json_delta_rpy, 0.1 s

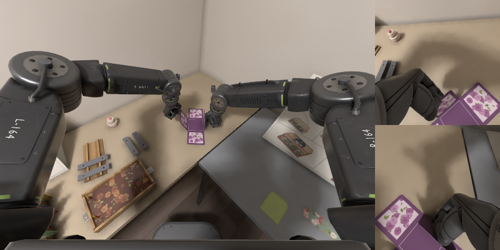R 585 -90 19, 16 64 -75, 9 -77 -63, 0, tips 18 37 68, 15 40 104, 5 36 62, -8 33 56, -19 32 50. L 590 41 66, 12 -58 -81, -13 -82 56, 0, tips 18 -37 68, 15 -40 105, 5 -36 62, -8 -34 55, -19 -33 50. Base. Head 0 50. Camera 132 0 534, 64 0 -77, 0 -100 0

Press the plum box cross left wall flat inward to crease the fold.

{"left": {"position": {"x": -0.1, "y": -5.0, "z": 1.4}}}
